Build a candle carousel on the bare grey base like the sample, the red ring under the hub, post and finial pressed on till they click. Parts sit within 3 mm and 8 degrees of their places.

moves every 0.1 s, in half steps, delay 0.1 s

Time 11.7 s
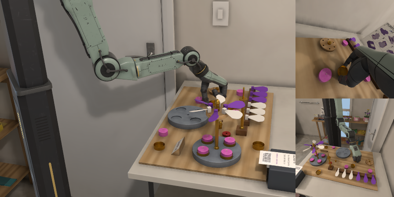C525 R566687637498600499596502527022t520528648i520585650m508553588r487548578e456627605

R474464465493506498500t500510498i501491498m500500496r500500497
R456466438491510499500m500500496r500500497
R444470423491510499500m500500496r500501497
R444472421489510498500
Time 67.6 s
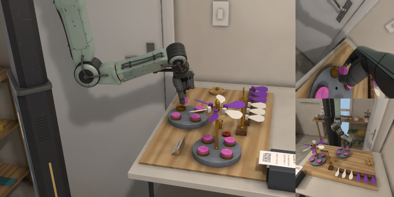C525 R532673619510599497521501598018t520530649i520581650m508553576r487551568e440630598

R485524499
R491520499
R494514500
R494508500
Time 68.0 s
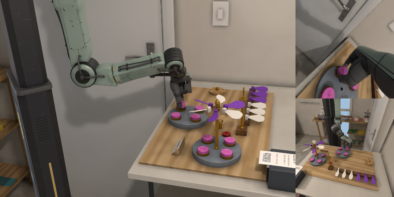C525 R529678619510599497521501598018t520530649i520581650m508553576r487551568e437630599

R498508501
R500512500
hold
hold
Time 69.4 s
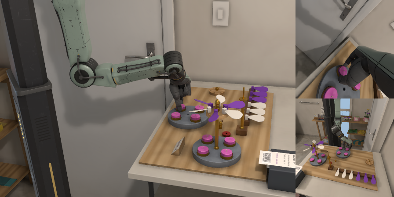C525 R528680619510599497521501598023t519527649i520585650m508553577r487551568e436630599

Rm500500507r500499507
Rt500501500i500499500m500500507r500499506
R500488500t500497500i500502500r500499505
R500472500500502500500t500496500i500503500m500500504
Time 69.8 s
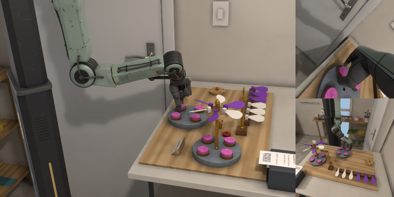C525 R528680619510599497521501598028t519523649i519590650m508552586r487549577e436630599

R513462490501512504500
R531456475502524506500
R549454460503532507500
R560456451503534507500
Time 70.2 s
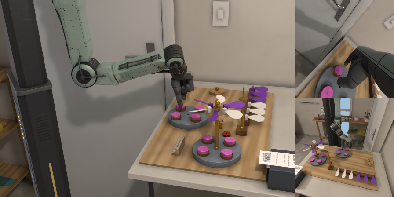C525 R531673617508600497530501595033t519520649i519592650m508552589r487548579e438630598

R567458446503534507500
R567458446505536507500
R567458446504536505500
R566460444504536505500
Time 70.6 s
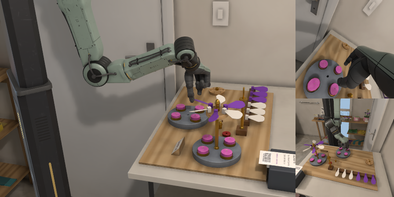C525 R545663605501600499555500584034t519520649i519592650m508552590r487548579e451628595

R566458444506536504500
R564458445506536504500
R564458445505536502500
R564460445505536502500
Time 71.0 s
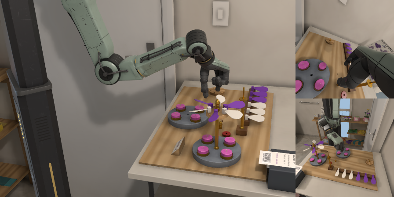C525 R559654593497600504576500565034t519520649i519592650m508552590r487548579e463625590

R566458442505536502500
R564458445505536502500
R561462448507534502500
R555464453506532500500
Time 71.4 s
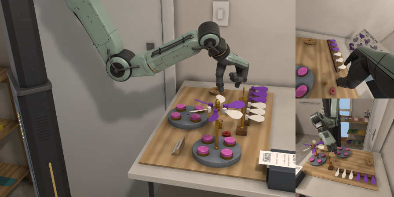C525 R574645581496599510591499542034t519520649i519592650m508552590r487548579e475620584

R540472465504524499500
R524484480502514499500
R510492492
R501498497
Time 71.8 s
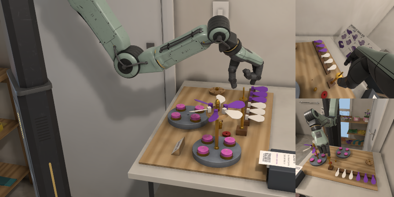C525 R583639573498599514597499525034t519520649i519592650m508552590r487548579e482616580

hold
hold
hold
R500518500t501504500i500497500
R500536500t501506500i500494500
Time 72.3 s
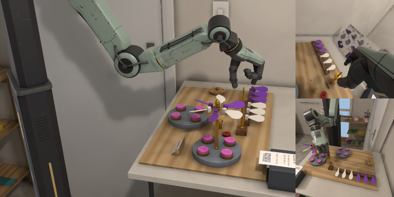C525 R584639573498599514597498525034t519520649i519592650m508552590r487548579e482616580

R500550500
R500554500t500504500i500494500
R500550500t500504500i501494500
R500540500i501494500
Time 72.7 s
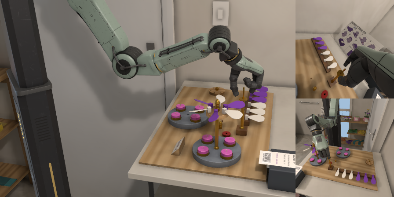C525 R584649573498599514597499525025t520525649i520586650m508552590r487548579e480617581

R498522501t500504500i501494500
R498508501t499504500i500494500
Rt499504500i500494500
Rt500505500i500494500
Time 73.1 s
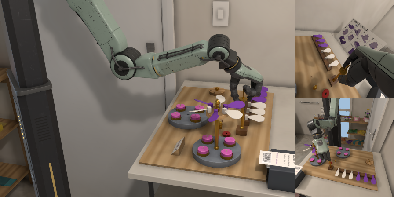C525 R584654573498599514597498525017t520530649i521579650m508552590r487548579e478618582

R500496500t500502499i500496499
R500484500t501508498i501491497m500500498r500500498
R499470503t501514496i502486495m500499496r500500496
R489458515t502517496i502486495
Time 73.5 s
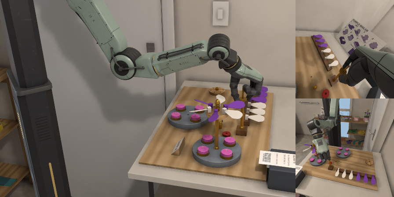C525 R584653573498599514597498525014t519531649i521576650m508552589r487548579e478618582

R476454533i502486496m500500496r500500496
R457462555m500500496r500500497
R442474572m500500496r500500497
R431486576m500500496r500501497
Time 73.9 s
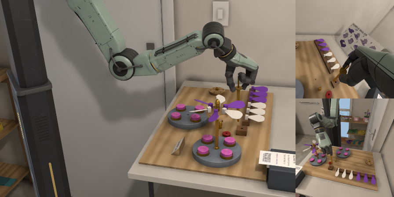C525 R580645577499599514597498525013t519532648i521575650m508552585r487548574e475620585

R425492572
R418500564501500502500m500500496r500501497
R414506555
R409514546m500501497r500501498
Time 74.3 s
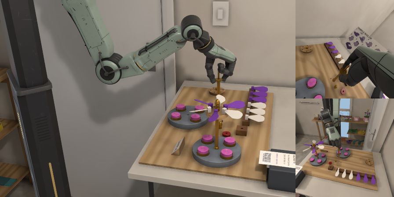C525 R562642595499599513597498524012t519532648i521575650m509552579r487550570e460626593

R406518541
R415520531m500502498r500502499
R429520521
R454514514
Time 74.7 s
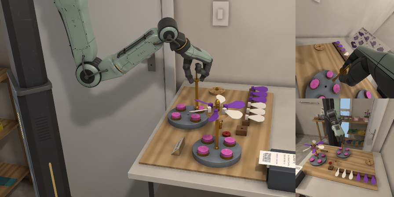C525 R544645603499599514597498524013t519532648i521575650m509553577r487551568e440630598

R477506507
hold
R500502500
hold
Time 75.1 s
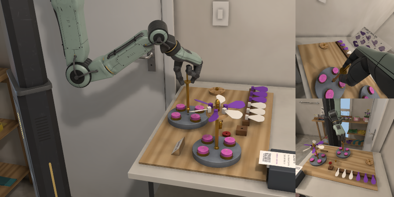C525 R536648606498599514597498525014t519532648i521575650m509554575r487552568e432630599

hold
hold
R500504500
R500510500503500501500
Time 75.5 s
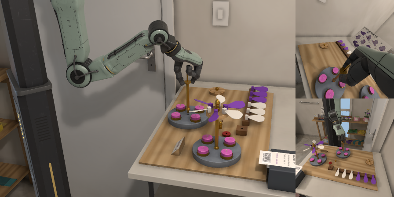C525 R536648606498599514597498525014t519532648i521575650m509554575r487552568e433630599

R500512500
R500510500
R500506500
hold
